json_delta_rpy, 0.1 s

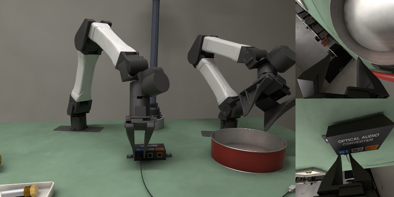R 351 6 828, 47 7 -88, -20 98 -3, 24. L 282 329 917, 81 -20 -55, -19 79 -57, 75. Camera 969 119 1094, -98 -14 -17, -14 99 -1

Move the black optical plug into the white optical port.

{"right": {"position": {"x": -0.6, "y": 0.5, "z": -3.4}, "rotation": {"roll": 0.5, "pitch": 0.1, "yaw": 0.1}}}
